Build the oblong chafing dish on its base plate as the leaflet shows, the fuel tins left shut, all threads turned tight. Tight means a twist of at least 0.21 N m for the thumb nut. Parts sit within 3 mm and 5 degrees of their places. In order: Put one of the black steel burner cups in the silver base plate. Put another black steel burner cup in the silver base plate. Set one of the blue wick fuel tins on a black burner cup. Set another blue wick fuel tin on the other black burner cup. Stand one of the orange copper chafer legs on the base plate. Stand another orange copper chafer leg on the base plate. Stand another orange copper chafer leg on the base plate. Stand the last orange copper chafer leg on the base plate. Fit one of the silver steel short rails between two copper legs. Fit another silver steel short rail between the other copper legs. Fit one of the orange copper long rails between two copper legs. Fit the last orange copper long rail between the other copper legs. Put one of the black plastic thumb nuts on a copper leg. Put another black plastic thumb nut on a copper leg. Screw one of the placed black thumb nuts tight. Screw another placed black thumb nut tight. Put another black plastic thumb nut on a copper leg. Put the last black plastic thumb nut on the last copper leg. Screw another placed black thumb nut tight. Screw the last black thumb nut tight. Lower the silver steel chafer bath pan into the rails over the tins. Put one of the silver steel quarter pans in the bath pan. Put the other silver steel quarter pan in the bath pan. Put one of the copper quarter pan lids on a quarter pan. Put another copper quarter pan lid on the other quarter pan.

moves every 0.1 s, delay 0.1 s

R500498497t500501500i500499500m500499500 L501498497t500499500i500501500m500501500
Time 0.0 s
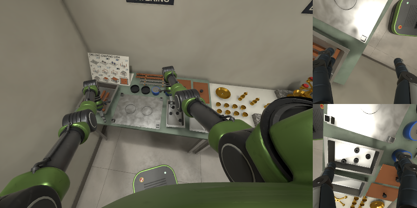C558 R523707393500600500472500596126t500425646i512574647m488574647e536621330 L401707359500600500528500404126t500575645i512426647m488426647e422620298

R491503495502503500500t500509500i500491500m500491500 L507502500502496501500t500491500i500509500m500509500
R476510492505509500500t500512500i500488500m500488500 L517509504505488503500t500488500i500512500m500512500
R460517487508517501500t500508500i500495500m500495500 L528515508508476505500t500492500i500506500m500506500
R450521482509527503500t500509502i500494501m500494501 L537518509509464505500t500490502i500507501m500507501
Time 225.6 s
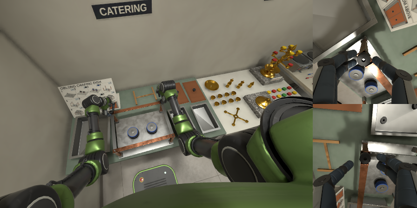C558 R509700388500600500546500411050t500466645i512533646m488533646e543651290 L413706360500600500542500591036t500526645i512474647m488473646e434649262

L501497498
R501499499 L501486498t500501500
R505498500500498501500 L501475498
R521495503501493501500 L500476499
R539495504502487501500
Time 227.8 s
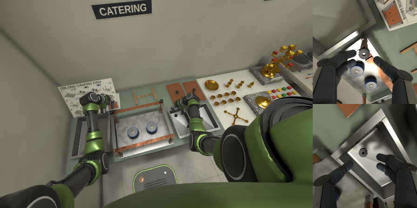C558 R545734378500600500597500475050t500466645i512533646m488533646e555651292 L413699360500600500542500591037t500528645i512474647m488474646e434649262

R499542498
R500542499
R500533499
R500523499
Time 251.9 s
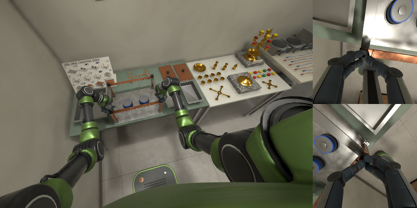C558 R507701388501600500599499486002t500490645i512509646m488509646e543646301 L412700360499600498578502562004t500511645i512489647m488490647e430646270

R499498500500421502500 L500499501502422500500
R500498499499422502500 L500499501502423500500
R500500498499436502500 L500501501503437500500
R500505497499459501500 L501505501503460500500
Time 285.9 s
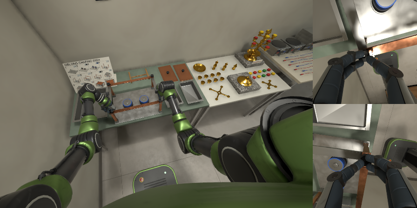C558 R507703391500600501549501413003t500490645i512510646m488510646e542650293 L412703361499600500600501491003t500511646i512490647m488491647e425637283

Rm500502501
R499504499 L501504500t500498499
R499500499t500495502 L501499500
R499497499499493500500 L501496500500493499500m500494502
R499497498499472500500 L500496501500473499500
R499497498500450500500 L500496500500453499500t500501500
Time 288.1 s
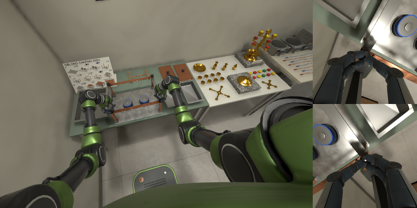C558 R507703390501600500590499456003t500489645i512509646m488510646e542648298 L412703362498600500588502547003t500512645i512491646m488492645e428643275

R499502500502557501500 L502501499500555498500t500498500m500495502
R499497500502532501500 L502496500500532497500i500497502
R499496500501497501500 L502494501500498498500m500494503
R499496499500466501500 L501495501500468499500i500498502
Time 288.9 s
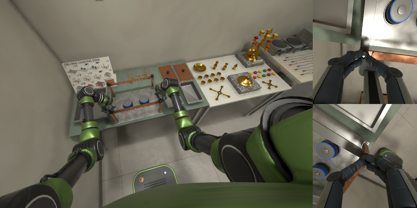C558 R507702388501600499592498460005t500488646i512510646m488510647e543647298 L412702360499600499587501550006t500511646i512489647m488487648e430645270

R499498500501421502500 L500499500501425499500
R500499500500421502500 L500499501501425500500m500502499
R500501499500436502500 L500502502502440500500
R499505497499460501500 L501507502502463500500
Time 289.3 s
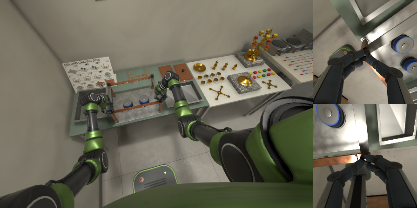C558 R507702388500600501585499552004t500489646i512510646m488510647e541639312 L412702361500600498513502599004t500511646i512490647m488490647e436650261

R499507497499496501500 L501509500502497500500
R500507498499531500500t500499500 L502507498501529500500
R501506499500557500500 L502507497500553500500
R500506500500571500500m500499500 L502506499500567500500i500500501
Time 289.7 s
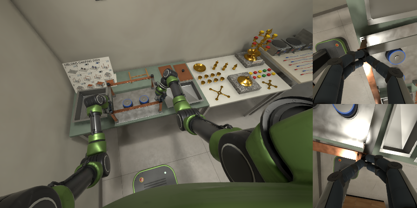C558 R506703389500600501588500548003t500491645i512510646m488510646e541640312 L412703362500600500519500598003t500512646i512491646m488492646e435650263

R500506500500578500500 L502506499500574499500
R500506500500580501500t500497501 L502506499500576499500t500499500m500497502
R500506500500580501500m500500501 L502506499500576498500i500499502
R500506500501578501500i500500501 L501506499500574498500m500496502
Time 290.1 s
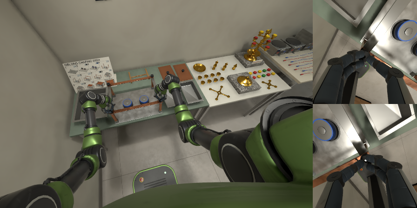C558 R507703390501600500594499466003t500490645i512510646m488509646e542648299 L412703362498600499583502556003t500512646i512491646m488492645e429644274

R500505501501567501500t500497502 L501505499500564497500t500498500i500498502
R499505501502545501500 L502505499500543497500
Rm500502501 Lm500495503
L502506500500510498500
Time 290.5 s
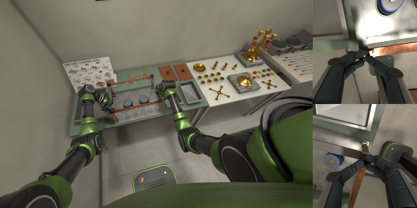C558 R507703391501600500553500415003t500490645i512509647m488509647e542650294 L412703362499600500600501496003t500512646i512491646m488492646e426638283

Ri500501501 Lt500498499m500494503
Rm500502501 Li500498502
hold
R499505500500501501500t500496502 L501506500m500493503
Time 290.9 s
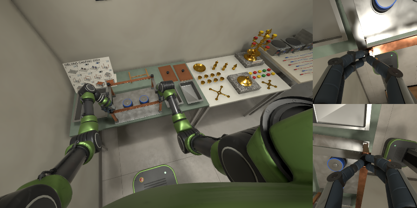C558 R507703391501600501549500413003t500490645i512510647m488509647e541650293 L412703362499600501600501491003t500511646i512490646m488492646e425637283

R499502499m500503501 L501502500i500497502
R499498499500500501500 L501497500500500499500
R499497499500483500500 L501495500500487499500m500493503
R499497499500462500500i500502500 L501496501500470499500
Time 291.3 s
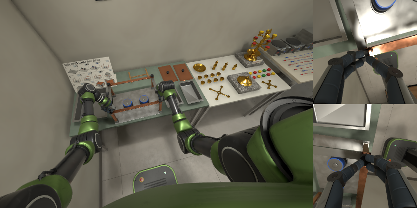C558 R507702390500600500550500413004t500489646i512510647m488510647e542650292 L412702361499600500600501492004t500510645i512489647m488489647e426638282

R499497498500445500500m500500499 L501497499500456499500t500501500i500500499m500496501
R500497497501436501500t500501499 L501497498500449499500i500502499
R500497498501432502500t500502499i500499500m500499500 L501498498500446499500m500500499
R500498499501431502500m500499500 L501498499501445499500i500501499m500503498
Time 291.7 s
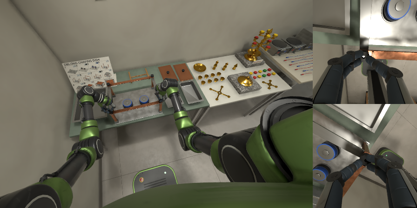C558 R507702388501600500593499464007t500487646i512511647m488511646e543648298 L412702360500600499589500545006t500511645i512489647m488485649e429644272

R499498500500430502500t500502499 L501499500501445500500m500505498
R500499499500430501500 L500500501501445500500
R500499499500430501500 L500500501500445500500
R500499498500432501500 L500500500501446500500
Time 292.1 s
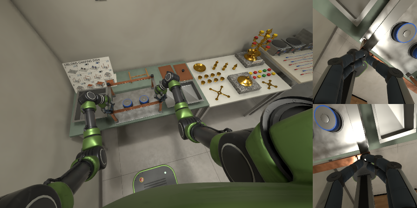C558 R507702388501600501595499531004t500489646i512510647m488510647e541640310 L412702361500600499553501585004t500511645i512490646m488489647e433649264

R499502497499448501500 L500503500501459500500
R499506497499471501500 L500508499
R500507498499504500500 L501509499501503500500
R500507499500535500500 L502507498500527500500
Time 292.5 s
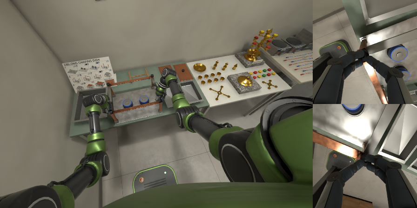C558 R507703389499600501568500574003t500489645i512510647m488510646e539635318 L412703361500600500515500599003t500511645i512490646m488490646e436650261

R500507499500556500500t500499500 L502507499500544500500
R500506500499567500500i500501500 L502506499500553500500i500499501
R500506500499570501500t500499501 L502506499500556499500m500497502
R500506500499572501500t500499501 L501506499500557499500i500499502
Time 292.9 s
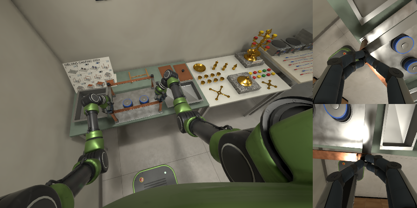C558 R506703390501600501598499518003t500490645i512509646m488510646e541642309 L412703362499600500561501579003t500512645i512490645m488492645e432648268

R500506500500572501500 L501506499500557499500m500496502
R500506500501572501500 L501506499500557498500
R500506500501572501500t500498502 L501506499500557498500t500499500m500494502
R500506500501571501500i500502501m500501501 L501506499500556498500i500499502m500494503
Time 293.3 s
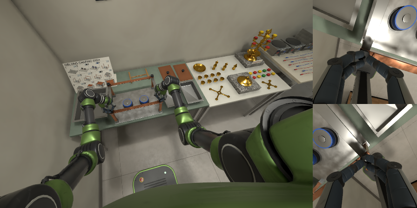C558 R507703390501600500587499451002t500490645i512509646m488510646e542648298 L412703362499600500593501536003t500512645i512491646m488493645e427642277

R500506501502554501500t500497502 L502506499499543498500i500498503m500493503
R501506501502533501500 L502506498499526498500t500498500
R501506501 Lm500493503
Rt500495502 Lm500493503
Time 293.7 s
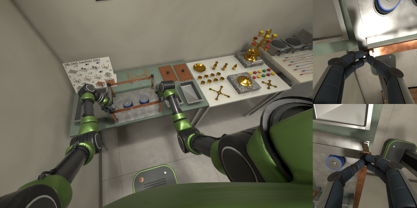C558 R507703391500600500548500412003t500491645i512510646m488511647e542650293 L412703362500600501600501493004t500512646i512490646m488491646e425637283

Rm500499501 L502507499499503499500i500498502m500493503
Rt500495502 L502507499m500493503
Lt500497499
R500504500t500487502i500509501m500506501 L502505499t500504499i500492502m500486502
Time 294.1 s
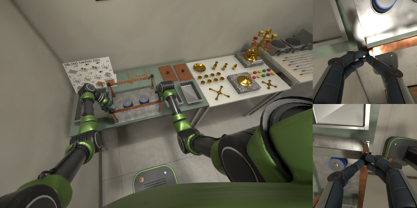C558 R507703391500600500547500412003t500490645i512510647m488511647e541650293 L412703362499600501600501491004t500512646i512490647m488491646e425637284

R500500500t500478501i500518500m500515500 L502499499t500514499i500482501m500476501
R500497500500498500500t500476501i500520500m500517500 L501496499500492499500i500480501m500474501
R501496499500491500500t500492499i500519500m500518500 L500495500500469499500t500510500i500480501m500477501
R500495498501484500500t500502499i500508500 L500495499500446500500t500503500i500491500m500495500
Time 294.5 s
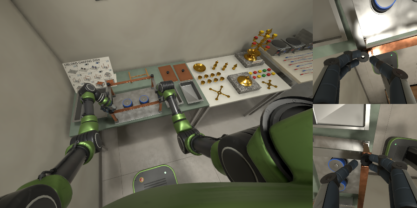C558 R507703389500600500548500412037t500470647i512525647m488522646e542650291 L412703361500600500600500496033t500523645i512475648m488471648e426639279

R500495497501480501500t500506499i500498500m500501500 L501496497500430500500i500502499m500507499
R500497496501478501500i500494500m500496500 L501497497501424499500i500506499m500510499
R500498498500477501500i500494500 L501498499501422499500i500506499m500508499
R500500500500477500500t500501500 L501499501501422499500
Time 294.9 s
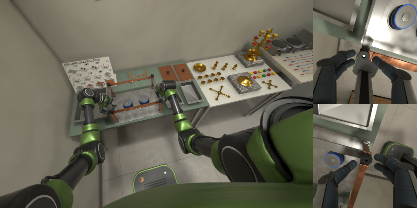C558 R507702389500600501566500425035t500474646i512526646m488526646e543650292 L412702361499600499576501565034t500525645i512474647m488473647e432647267

R500500501500478500500m500498500 L500499502501424499500
R500502500500480500500 L500500502502431500500
R501507498500486500500 L500505501502452500500
R502511497 L501510499502474500500
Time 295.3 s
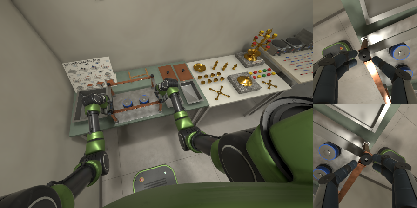C558 R507702389500600500582500443032t500475646i512524646m488524646e543649295 L412702361501600498504502600031t500525645i512476646m488476646e437650260

R501513497 L501513498
R501512498 L501513497
R500508499
hold
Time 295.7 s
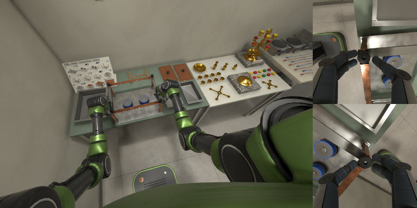C558 R507706389500600500584500446031t500475646i512524646m488523646e543649295 L412706361501600500489500599031t500525645i512476646m488476646e437651260

hold
hold
hold
Rt500505500i500496500m500496500 Lt500496500i500505500m500505500
Rt500509500i500492500m500493500 Lt500492500i500508500m500508500
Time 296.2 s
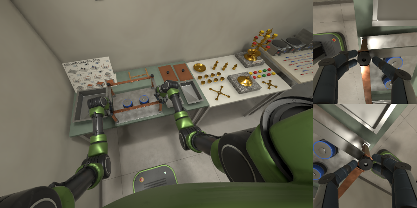C558 R507707389500600500584500446031t500475646i512524646m488523646e543649295 L412707361501600500489500599031t500525645i512476646m488476646e437651259

Rt500509497i500494498m500494498 Lt500492498i500506499m500506499
Rt500520491i500485495m500486495 Lt500501500i500499500m500503500
Rt500522489i500483493m500483493 Lt500491497i500508498m500507498
Ri500484494m500484494 Lt500479491i500517494m500516494
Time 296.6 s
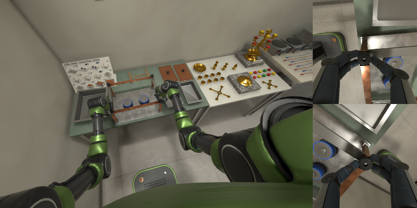C558 R507707389500600500584500446021t500481644i512519646m488519646e543649295 L412707360501600500489500599023t500521645i512480647m488481647e437651259

R501498499500503500500t500522489i500482493m500481493 L500500499500503500500t500477490i500519493m500517493
R501498499500514500500t500525488i500479492m500479492 L500499499501515501500
R501498499500528500500t500528486i500477491m500477491 L500499498501528501500i500519493m500516494
R501498499500540500500 L500499498501540500500t500478490i500520492m500517493
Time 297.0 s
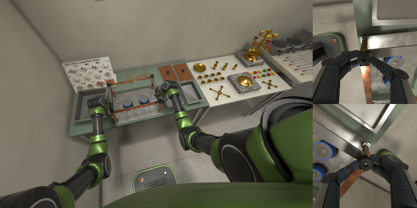C558 R507707389500600500580500440020t500482644i512518646m488519645e543649293 L412707360500600500497500600020t500519644i512481646m488483646e437651259

R501498499501543501500i500478491 L499499499501544500500t500475488i500523491m500519493
R500498499501532501500 L499499500501534500500t500472486i500525489m500520492
Lt500471485i500526488m500520491
R500498499501508500500
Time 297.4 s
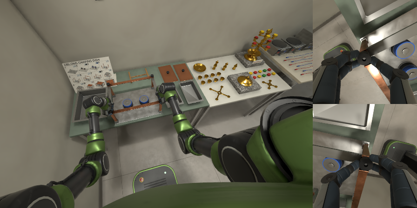C558 R507707389500600500549500413019t500482644i512517646m488519646e542650291 L412707360500600500539500592018t500518644i512481646m488484646e434649262

Rt500527486m500476490 Lm500521491
hold
hold
Rt500526487i500482492 Lt500474487i500525489m500520491
